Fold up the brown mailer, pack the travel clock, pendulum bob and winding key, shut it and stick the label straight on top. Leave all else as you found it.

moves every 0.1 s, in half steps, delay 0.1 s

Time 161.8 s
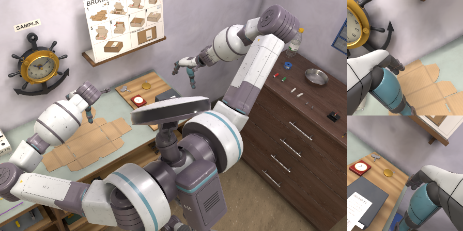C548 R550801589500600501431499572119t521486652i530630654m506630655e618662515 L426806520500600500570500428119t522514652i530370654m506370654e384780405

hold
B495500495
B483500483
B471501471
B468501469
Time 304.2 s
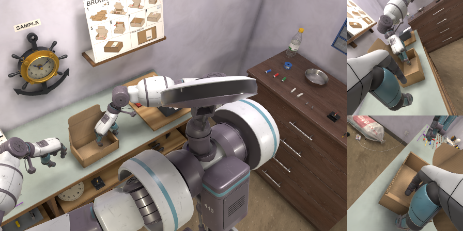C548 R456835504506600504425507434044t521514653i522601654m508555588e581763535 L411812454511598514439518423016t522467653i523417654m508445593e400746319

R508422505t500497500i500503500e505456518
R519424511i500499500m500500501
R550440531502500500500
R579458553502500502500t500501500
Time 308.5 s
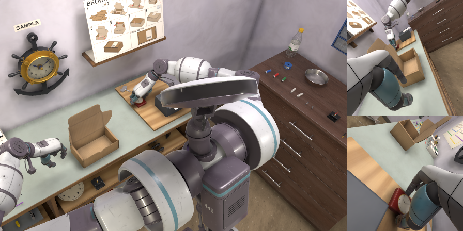C548 R490833575480595524424501435036t521519653i521596655m508554592e616755535 L411813453511598514439518423016t522467653i523417654m508445593e400746319

Rm500500496
Rt501520497i502481497m500500496
Rm500500496
Rm500500496
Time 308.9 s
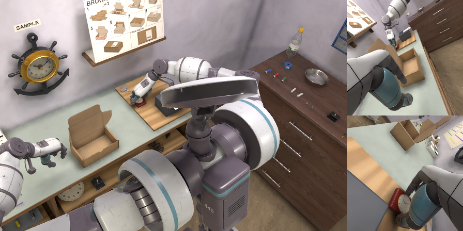C548 R490833575480595524424501435034t521520653i521595655m508554587e616755535 L411813453511598514439518423016t522467653i523417654m508445593e400746319

Rt502519497m500500496
hold
Rm500500496
hold
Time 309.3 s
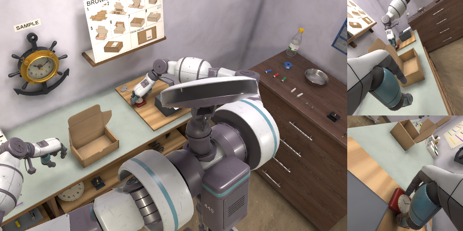C548 R490833575480595524424501435034t521520653i521595655m509554582e616755535 L411813453511598514439518423016t522467653i523417654m508445593e400746319

hold
Rt501519497m500502499
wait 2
R502474498e508482505
R505448492e518470507
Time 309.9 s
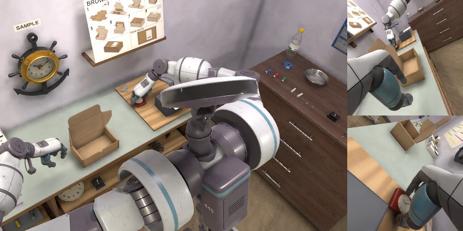C548 R490833575480595524424501435035t521520653i521595655m508556579e616755535 L411813453511598514439518423016t522467653i523417654m508445593e400746319

R506424476e530464506
R507426450e534466502
R493436423e530472500
R482460401498502500500e520482499
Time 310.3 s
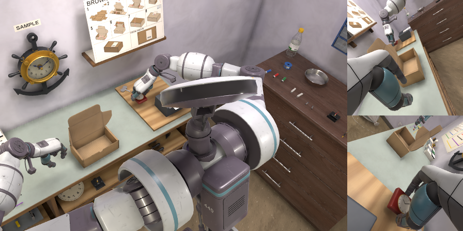C548 R492820570480595524424501435035t521520653i521595655m508556579e622748537 L411813453511598514439518423016t522467653i523417654m508445593e400746319

R476482384498506500500e512494499
R471482386500508502500e506496500
R472484384500508502500
R474488384498508500500
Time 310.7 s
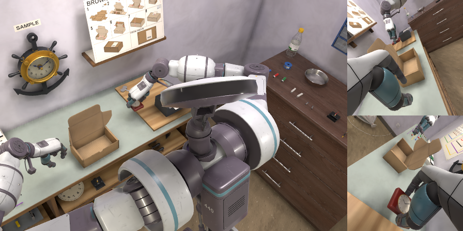C548 R487813548481595525422501438035t521520653i521595655m508556579e625746536 L411813453511598514439518423016t522467653i523417654m508445593e400746319

R467488386498508500500
R459488389498508500500
R447494396
R432498403498504502500e424532505
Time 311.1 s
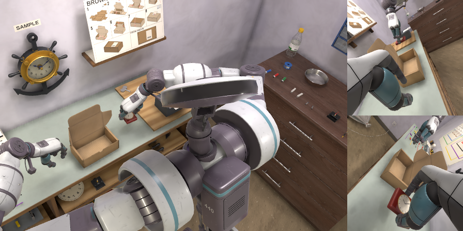C548 R479811524483595526418501443035t521520653i521595655m508556579e620749537 L411813453511598514439518423016t522467653i523417654m508445593e400746319

R420504413e406534504
R411504420
R413504426500502500500
R418504431
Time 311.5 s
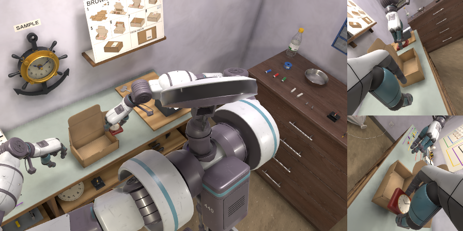C548 R463812505483595525417500444035t521520653i521595655m508556579e601756538 L411813453511598513439517423016t522467653i523417654m508445593e400746319

R435504446
R454502461
R477500480
hold
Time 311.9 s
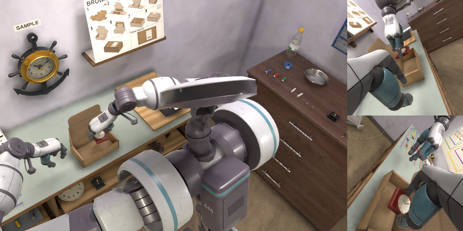C548 R448812493484595525416500445035t521520653i521595655m508556579e583763536 L411813453511598514439518423016t522467653i523417654m508445593e400746319

hold
hold
R494524500502500502500
R490548499502502502500e497518490
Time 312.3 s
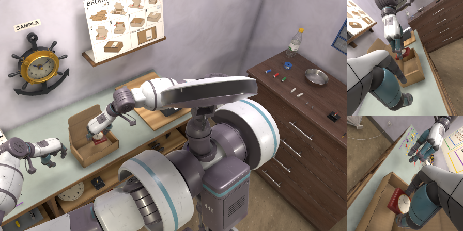C548 R448812492483595525416500445035t521520653i521595655m508556579e582763535 L411813453511598514439518423016t522467653i523417654m508445593e400746319

R492566497
R496566500
R500570500
R502564500
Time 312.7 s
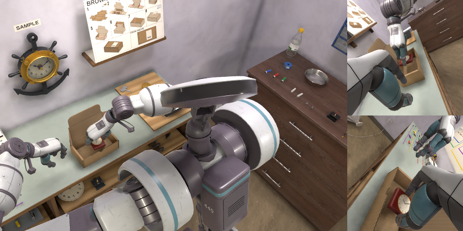C548 R446825492483595526416500446035t521520653i521595655m508556579e582768532 L411813453511598514439518423016t522467653i523417654m508445593e400746319

R500550500
R500536500
R500516500
hold
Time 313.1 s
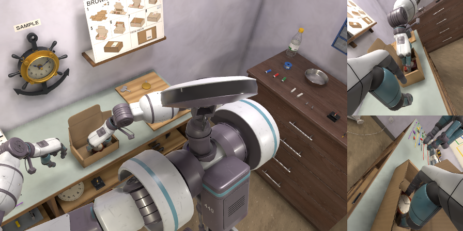C548 R446836493483595526416500446035t521520653i521595655m508556579e583773530 L411813453511598514439518423016t522467653i523417654m508445593e400746319

hold
Rt500509499i501490499
R500498500t501500500i500499500
R500496500t500499500i500501500
R500494500
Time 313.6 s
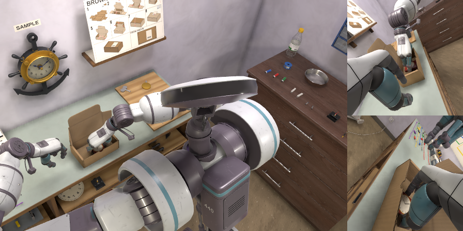C548 R446836492483595526416500446037t521519653i521596655m508556579e583773530 L411813453511598514439518423016t522467653i523417654m508445593e400746319

Rt499500500i500501500
R500496500t500499500i500501500
Rt500495500i500505500m500500501
Rt500493500i500508500m500499506
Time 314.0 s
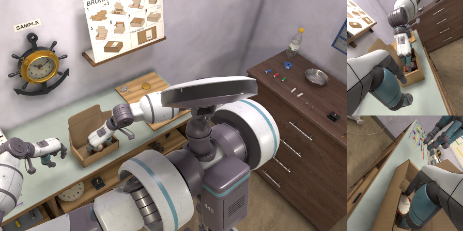C548 R446835492483595526416500446039t521518653i521598655m508556579e583773530 L411813453511598514439518423016t522467653i523417654m508445593e400746319

Rt500495500i500506500m500498509
Rt500498500i500502500m500498509
R500496500m500500507
R500478498m500501505
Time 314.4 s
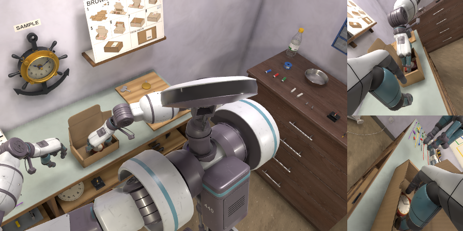C548 R446835492483595526416500446046t521512653i521604655m508554589e583773530 L411813453511598514439518423016t522467653i523417654m508445593e400746319

R502454498
R506428498
R514414503e506456524
R533424516
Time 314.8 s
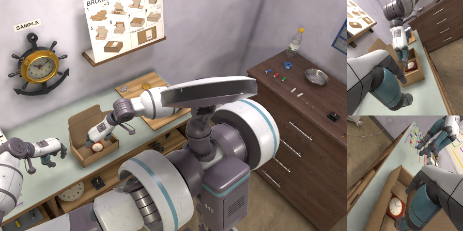C548 R447824492482595526416500446047t521512653i521604655m508555593e583770532 L411813453511598514439518423016t522467653i523417654m508445593e400746319

R552442531
R554466536
R542482529
R523496516
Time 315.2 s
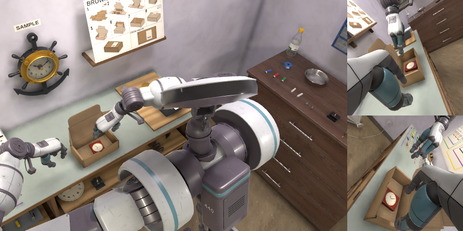C548 R457813498482595527416500446047t521512653i521604655m508555593e592761536 L411813453511598514439518423016t522467653i523417654m508445593e400746319

hold
hold
hold
hold
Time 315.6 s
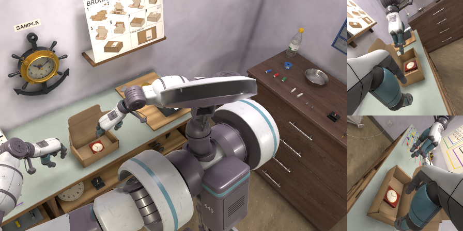C548 R458813499483595526416500446047t521512653i521604655m508555593e596760537 L411813453511598514439518423016t522467653i523417654m508445593e400746319

Rt500498500i500504500
Rt500490501i500512501
Rt500481500i500520499
Rt501479499i501520498
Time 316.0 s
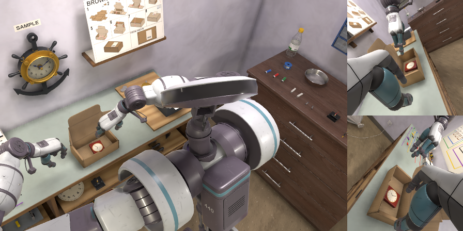C548 R459813499483595526416500446057t521506654i521613656m508555593e596760537 L411813453511598514439518423016t522467653i523417654m508445593e400746319

Rt501484497i501513497
Rt500492498
hold
Ri500501500
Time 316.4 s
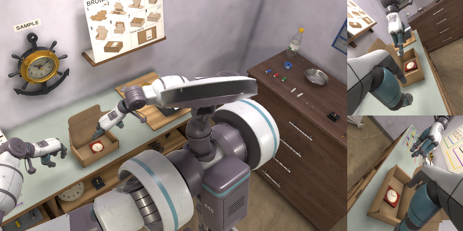C548 R459813499483595526416500446084t521487652i522629653m508555593e596760537 L411813453511598514439518423016t522467653i523417654m508445593e400746319

hold
R506500506t500508502i499490502
R523498522498504500500t501511502i500488502
R541494541498508500500t501513501i500490501
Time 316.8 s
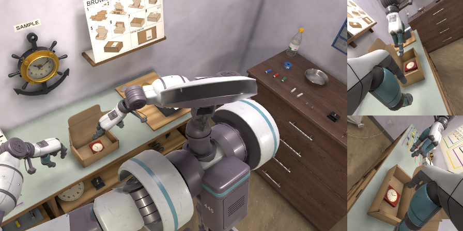C548 R459813500483595526416500446078t521490653i521623654m508555593e596760537 L411813453511598514439518423016t522467653i523417654m508445593e400746319

R562492560496510500500t500512500i500493500
R575492575494512498500t500510500i500492500e588460502
R577494585492516497500t500510500i500491500e588458500
R566494595492520497500t500509499i500490499e578462497
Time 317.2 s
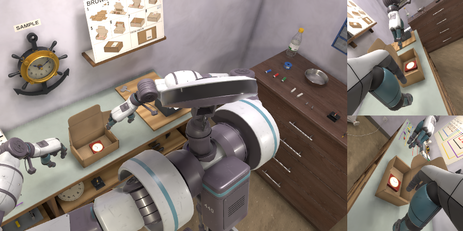C548 R473811513486596525412499453058t522505653i522612655m508555593e611755537 L411812453511598514439518423016t522467653i523417654m508445593e400746319

R553502604490524497500t500509493i500490493
R539502611488528497500t500504499i500496500
R533508612488530495500t500498502i500500501
R531508614488530495500t500498502i500499497
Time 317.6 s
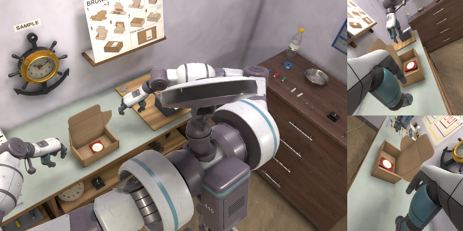C548 R485811535491598518404497471044t522514651i521603652m508555593e625748536 L411813453511598514439518423016t522467653i523417654m508445593e400746319

R530506616488530495500t500499501
R530508616488532497500e510486501
R531508614488532497500t500502496
R531508614488530497500t500505499i500496500
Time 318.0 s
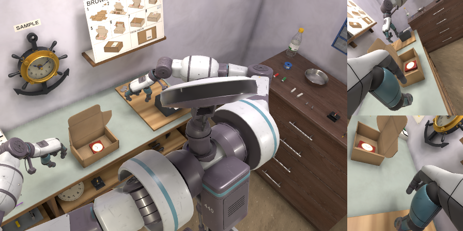C548 R492813559497599510400498493045t522512653i522600648m508555593e629746535 L411813453511598514439518423016t522467653i523417654m508445593e400746319

R529510614490530495500t500499500i500499500
R524512616492528495500t500500498i500501500
R516514615494520498500t500502501i500498500
R511520615496514498500t500509501i501492499m500499497e457506511
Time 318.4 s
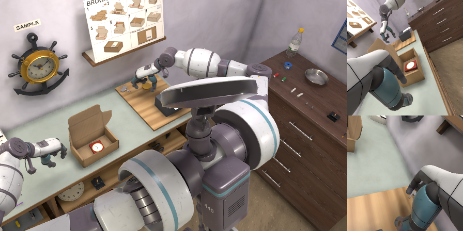C548 R498815583501600502401501514042t522514650i522600648m508555593e627746536 L411813453511598514439518423016t522467653i523417654m508445593e400746319

R503524610498508500500t500500498i500501500m500499500e445508512
R495522600t497499495m500500501
R495520576t497496495
R495514550t500498497
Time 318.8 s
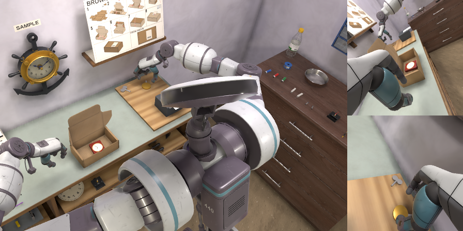C548 R499819605501600499402501518039t521517648i522599648m508554592e616748538 L411813453511598514439518423016t522467653i523417654m508445593e400746319

R496506524t502499499
hold
hold
hold
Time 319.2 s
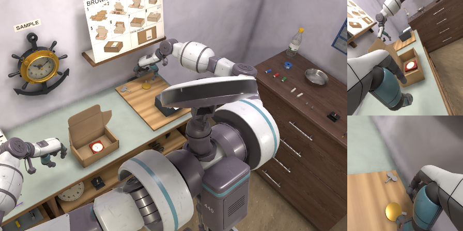C548 R498821610501600500402501518041t522516646i522600648m508555593e611749539 L411813453511598514439518423016t522467653i523417654m508445593e400746319

R500520498500502498500
R502540496
R502556496500502498500
R504556498
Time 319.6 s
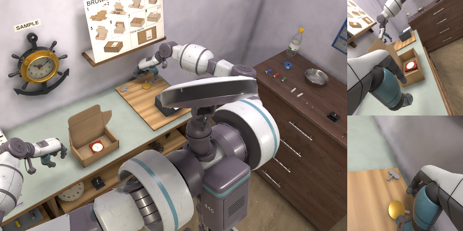C548 R499826609502600500402502519041t522516646i522600648m508555593e610751538 L411813453511598514439518423016t522467653i523417654m508445593e400746319

R502550498
R502540500e492512497
R500522500
hold
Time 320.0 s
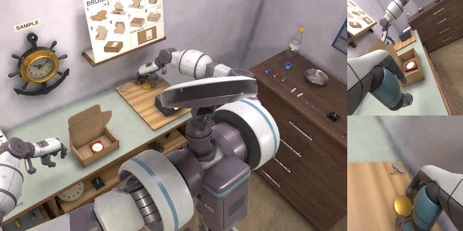C548 R499835609502600500402502520041t522516646i522599647m508555593e608755537 L411813453511598514439518423016t522467653i523417654m508445593e400746319

R502510500
hold
Rt500502497i500499497
R502512500t502505492i502496492
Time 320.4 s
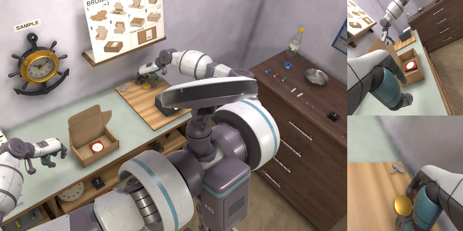C548 R499835609501600500402501520041t522516646i522599647m508555593e609755537 L411813453511598514439518423016t522467653i523417654m508445593e400746319

R502514500t502505492i502495492
R502514500t502504492i502494492
R500514500t499500500i501494495
Rt499498503i501495497
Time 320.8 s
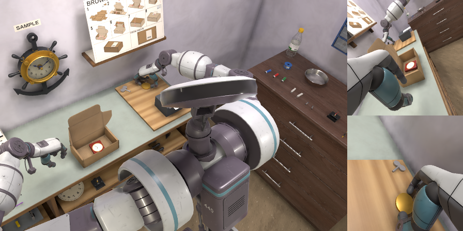C548 R499838609502600500402502520032t524522637i524594637m508555593e608756537 L411813453511598514439518423016t522467653i523417654m508445593e400746319

Ri501495499
Rt500504499i500498499
Ri500499500m500500498
R502508502t501507495i500498499m500500497
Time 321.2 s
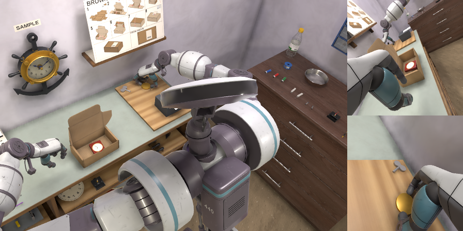C548 R499838609503600500402503520031t523521638i525590635m508555593e607756537 L411813453511598514439518423016t522467653i523417654m508445593e400746319

R502504502t501506496
R500500500t501505497m500500498
R500500500t501503499
R500498502
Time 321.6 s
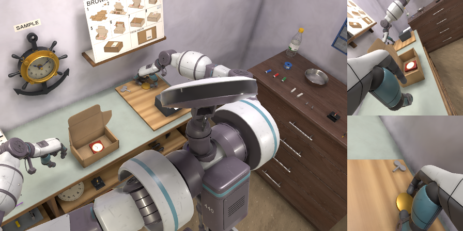C548 R499838609502600500402502520028t523524635i525590635m508555590e608756537 L411813453511598514439518423016t522467653i523417654m508445593e400746319

hold
R500496500
Rt500504499i500496499m500500499
R500496500
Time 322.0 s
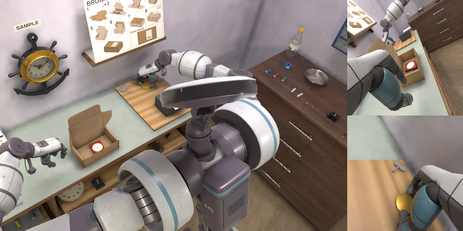C548 R499837609502600500402502520028t524524635i525590635m508555589e608756537 L411813453511598514439518423016t522467653i523417654m508445593e400746319

R500496500i501495499m500500498
R500494500t500505498
R500494500t500506498i501494498
R498494500t500507498i501493498m500500499
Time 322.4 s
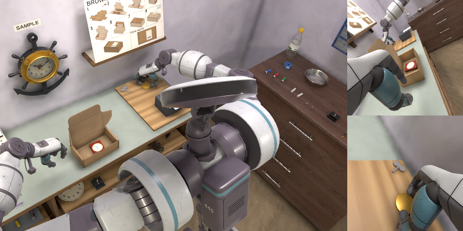C548 R499836609502600500402502520028t524524635i525590635m509555587e608756537 L411813453511598514439518423016t522467653i523417654m508445593e400746319

R498494500
Rt500508498i501492497m500500499
hold
Rt501509497i502491496m500500499
hold
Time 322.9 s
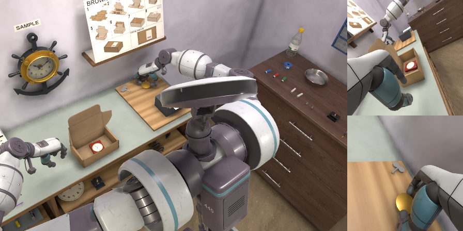C548 R499835609502600500402502520028t524524635i525590635m509555586e608755537 L411813453511598514439518423016t522467653i523417654m508445593e400746319

R500496500t501510497i502489496m500500499
R500482500
R500462498t500511497i501488496m500500498
R498436494
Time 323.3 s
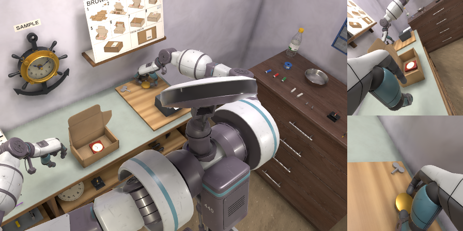C548 R499834609502600500402502520028t524524635i525590635m509555585e609755537 L411813453511598514439518423016t522467653i523417654m508445593e400746319

R497422484t501513496e526462508
R489430449i502487495e536464504
R482448411500498500500e544474499
R477470386500492500500t501514496i502486495m500500499e542486495
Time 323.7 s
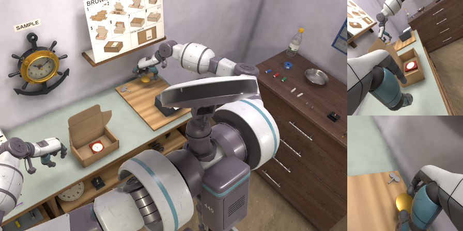C548 R498820605502600501402502520028t524524635i525590635m509555584e614748538 L411813453511598514439518423016t522467653i523417654m508445593e400746319

R478478382502486500500e534490494
R476486382504482500500t501516495i503485494m500500499e526496494
R476490382504478502500e518500495
R476494378504474502500t501517495i503484494m500500499e512502497
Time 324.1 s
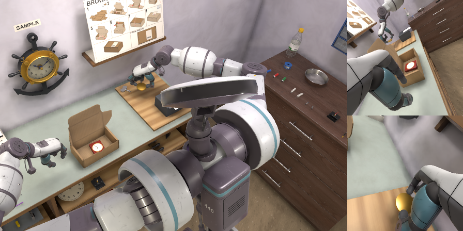C548 R493814580502600504401502512028t524524635i525590635m509555583e622746537 L411813453511598514439518423016t522467653i523417654m508445593e400746319

R476492380504472502500e506502498
R476492380506472502500t501518495i502482493m500500498
R476492380504474500500
R476492380504474500500
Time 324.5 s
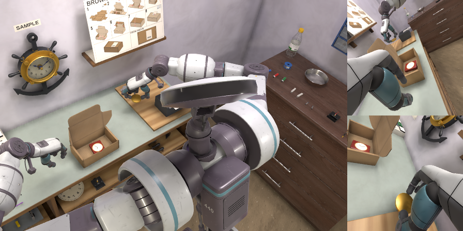C548 R487813555499600509400500492028t524524635i525590635m509555582e624746537 L411813453511598514439518423016t522467653i523417654m508445593e400746319

R474492382506474502500t501520493i503481492m500501499
R472496382506474502500e474512502
R466498383504476500500e458514505
R449504394502480500500t502522493i504480491m500500499e437524506
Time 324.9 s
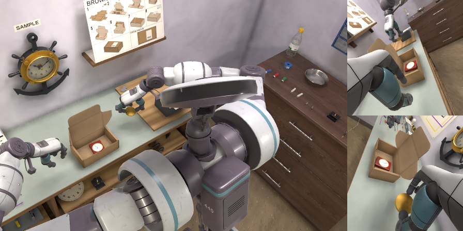C548 R481812530496599513403500474028t524524635i525589635m509556580e620749537 L411813453511598514439518423016t522467653i523417654m508445593e400746319

R432512403502484500500e420536505
R417518414502488500500e406540500
R411522422502490502500e398538495
R413522426502492502500
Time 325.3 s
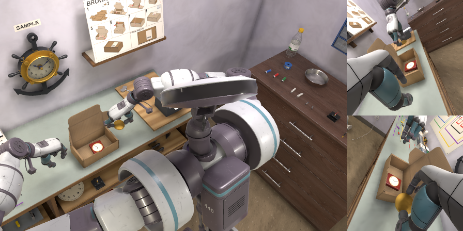C548 R468814509495599515407501462028t524524636i526589635m509556579e604756538 L411813453511598513439518423016t522467653i523417654m508445593e400746319

R418522431502492500500
R433516446
R452510463500496502500
R477506480
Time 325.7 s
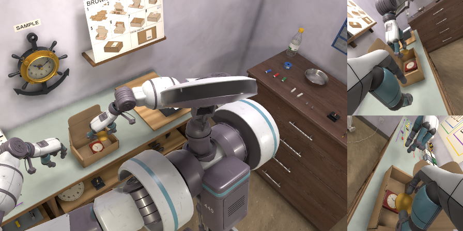C548 R450819495494599516410502457028t524524636i526589635m509556579e583763535 L411813453511598514439518423016t522467653i523417654m508445593e400746319

hold
hold
hold
R496524500496500500500
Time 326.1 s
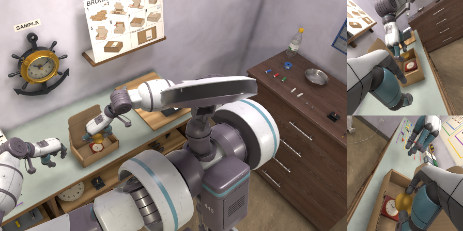C548 R447819493493599516410501456028t524524636i526589635m509556579e580764534 L411813453511598514439518423016t522467653i523417654m508445593e400746319

R492550499492500497500
R494566500492500497500e497524488
R496562502e499520488
R500550500e501518490
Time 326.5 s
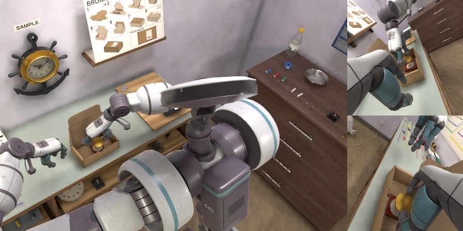C548 R446828493495599512410500456028t524524636i526589635m509556579e580768533 L411813453511598514439518423016t522467653i523417654m508445593e400746319

R502536500
R502518500
hold
hold
